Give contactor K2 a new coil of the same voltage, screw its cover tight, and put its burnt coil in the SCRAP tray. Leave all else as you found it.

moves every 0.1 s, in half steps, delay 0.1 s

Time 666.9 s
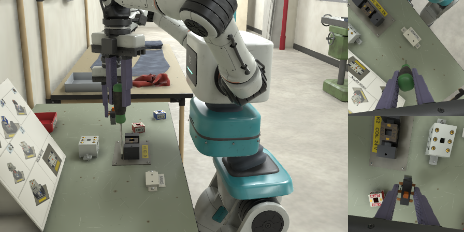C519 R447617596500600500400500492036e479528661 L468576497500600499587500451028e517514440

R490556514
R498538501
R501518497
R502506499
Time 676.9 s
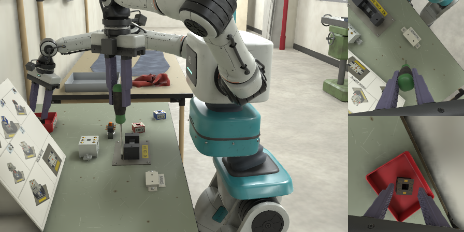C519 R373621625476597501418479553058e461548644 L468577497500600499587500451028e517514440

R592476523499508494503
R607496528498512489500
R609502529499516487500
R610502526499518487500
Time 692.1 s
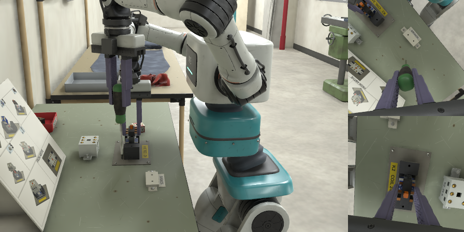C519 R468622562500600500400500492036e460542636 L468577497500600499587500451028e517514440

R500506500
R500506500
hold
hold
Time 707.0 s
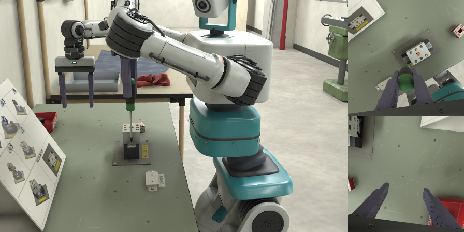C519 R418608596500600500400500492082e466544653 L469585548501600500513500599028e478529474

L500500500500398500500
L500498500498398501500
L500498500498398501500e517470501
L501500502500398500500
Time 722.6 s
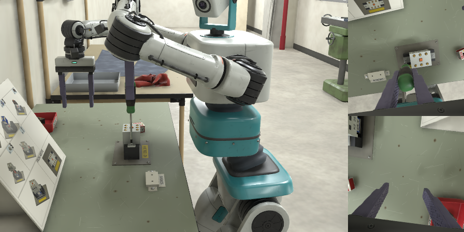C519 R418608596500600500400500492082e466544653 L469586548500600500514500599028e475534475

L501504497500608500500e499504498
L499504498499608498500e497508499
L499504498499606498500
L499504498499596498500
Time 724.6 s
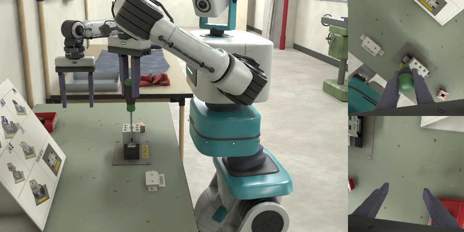C519 R418608596500600500400500492082e466544653 L469585548500600501409500542028e484519474

L498498501499398498500e521468508
L498498501498398501500
L500498500498398501500e527464509
L500500500500398500500
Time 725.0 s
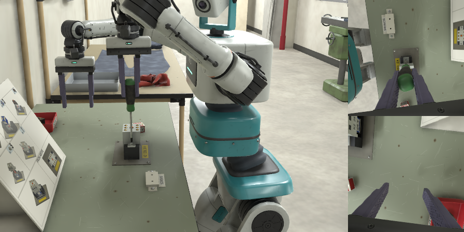C519 R418608596500600500400500492082e466544653 L469585548500600500406500465028e489511476

L500500500500398500500e530466510
L500500500500400500500
L500498500500400500500e533466515
L499500498500398500500
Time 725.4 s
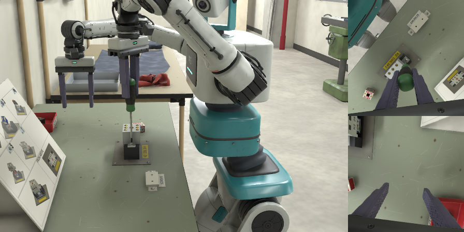C519 R418608596500600500400500492082e466544653 L469585548500600500449500414028e494506478

L499500498500398500500
L500500500500406500500e517482513
L500506500500442500500e501498502
L500514500500480500500e490510495
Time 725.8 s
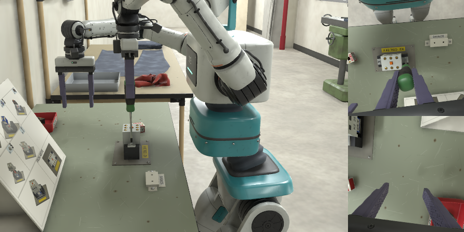C519 R418608596500600500400500492082e466544653 L469585548500600500528500404028e499500482

Le491510496
hold
hold
L500506500500544500500
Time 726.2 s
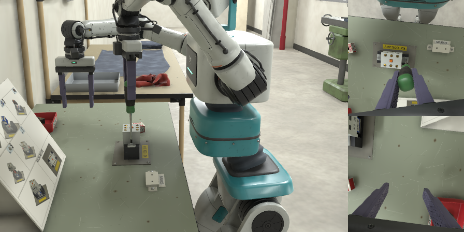C519 R418608596500600500400500492082e466544653 L469586548500600500532500405028e498502481

L500506500500590500500
L500506500500604500500e466534479
L500506500502606499500
L500506500502606499500e471536483
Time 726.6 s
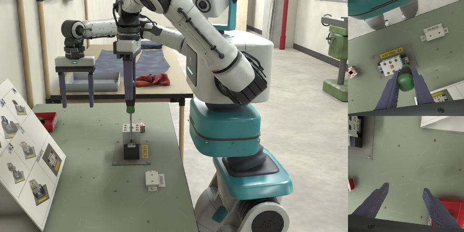C519 R418608596500600500400500492082e466544653 L469586548499600500471500404028e491509477

L500506500502606499500
L500506500502606499500e472538489
L500506500502606499500
L500506500502606499500e475536494
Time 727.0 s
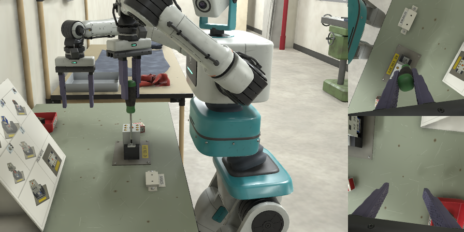C519 R418608596500600500400500492082e466544653 L469586548500600500411500454028e486516475

L501506502502606499500
L501506502502606499500
L500506500502606499500e479536497
L500506500501606497500
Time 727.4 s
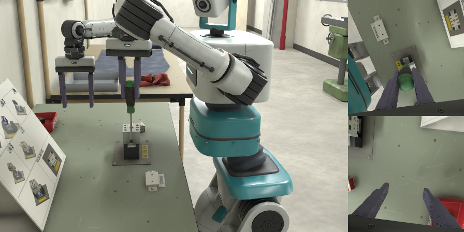C519 R418608596500600500400500492082e466544653 L469586548500600500405500531028e481523474

L502506499502606499500e481534500
L502506499502608499500
L502506499501608497500e484532501
L500504500501606497500
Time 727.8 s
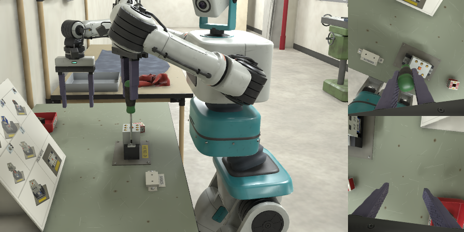C519 R418608596500600500400500492082e466544653 L469586548500600500456500590028e478529474

L500504500499606498500
L501504497499606498500e486530504
L501504497501606497500e494514499
L499504498501606497500e499504498
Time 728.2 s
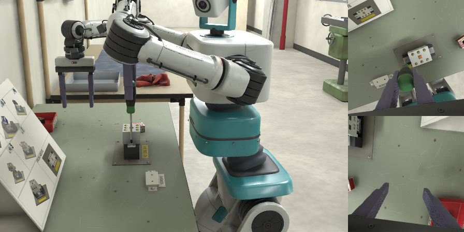C519 R418608596500600500400500492082e466544653 L469586548500600500534500594028e475535475

L500504500499606498500
L500504500499606498500e490522506
L499504498500598500500
L501498497500554500500
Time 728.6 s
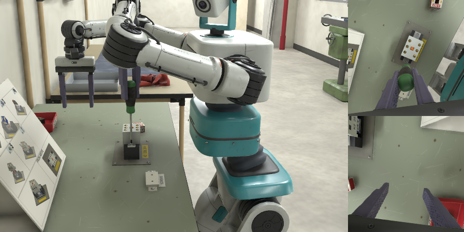C519 R418608596500600500400500492082e466544653 L469586548500600500590500543028e474538476

L499492498500502500500
L500490500499452498500
L500494500499416498500e511474498
L500498500500402500500
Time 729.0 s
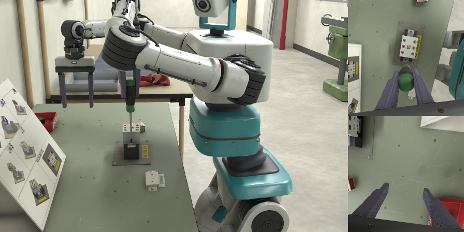C519 R418608596500600500400500492082e466544653 L469585548501600500585500553028e475535476

L500500500501398502500e513472494
L503500501500398500500
L503500501500398500500e515470498
L500500500500398500500
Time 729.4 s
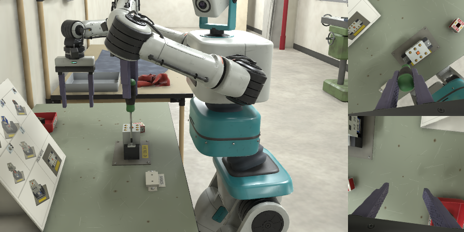C519 R418608596500600500400500492082e466544653 L469585548501600500523500597028e478529474

L500498500500398500500e516470499
L500498500500398500500
L500500500498398501500e517470501
L500500500500398500500
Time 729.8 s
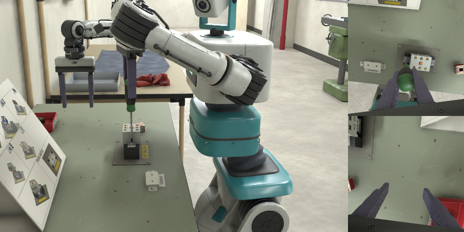C519 R418608596500600500400500492082e466544653 L469585548501600500456500590028e480525474

L501500502500398500500
L500500500500398500500
L499500503500398500500
L498498501500398500500e520468506
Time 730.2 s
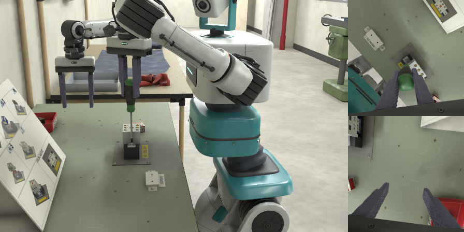C519 R418608596500600500400500492082e466544653 L469585548500600501403500523028e485518474

L500498500500398500500
L500498500500398500500e526466508
L500500500500398500500
L498500501500398500500e529466513
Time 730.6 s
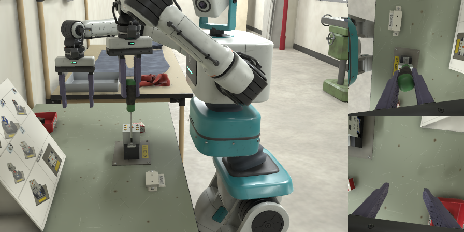C519 R418608596500600500400500492082e466544653 L469585548500600501415500448028e490510476

L500500500500398500500
L500498500500398500500e531466516
L499500498500398500500
L499500498500398500500
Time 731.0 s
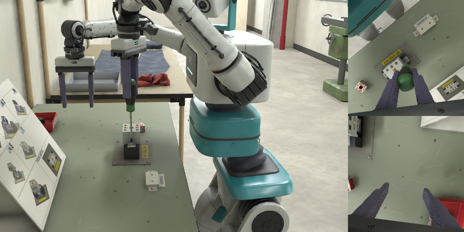C519 R418608596500600500400500492082e466544653 L469585548500600500468500405028e495505479

L500500500500406500500e517482513
L500506500500442500500e501498502
L500512500
L500510500500498500500
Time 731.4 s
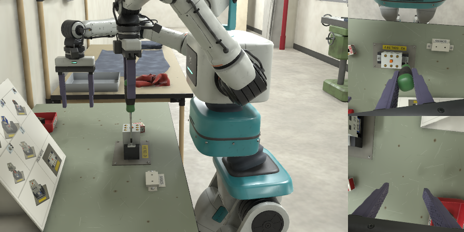C519 R418608596500600500400500492082e466544653 L469586548499600500532500405029e498501481

Le493506497
hold
hold
L500506500500546500500
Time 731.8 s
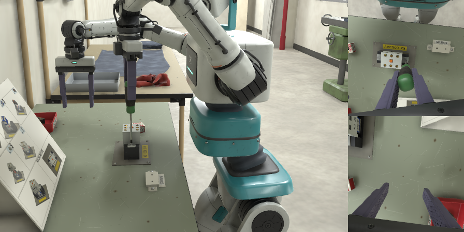C519 R418608596500600500400500492082e466544653 L469586548499600500532500405028e498502481

L500506500500590500500e471530480
L500506500502604499500
L500506500502606499500e467538481
L500506500502606499500
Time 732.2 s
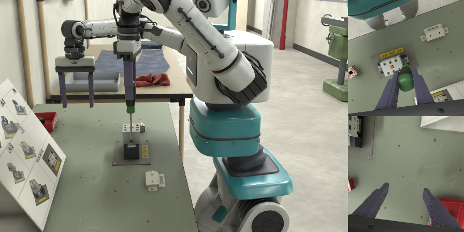C519 R418608596500600500400500492082e466544653 L469587548499600500471500404028e491509477

L500506500502606499500e471538487
L500506500502606499500
L500506500502606499500e473538491
L500506500502606499500
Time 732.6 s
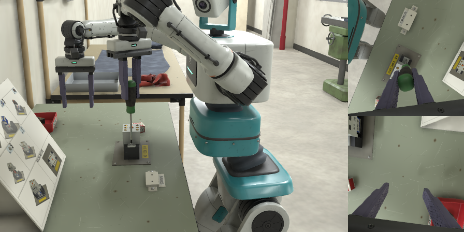C519 R418608596500600500400500492082e466544653 L469587548499600500416500446028e487515475

L501506502502606499500e476536496
L501506502501606497500
L501506502501606497500
L502506499502606499500e481534495
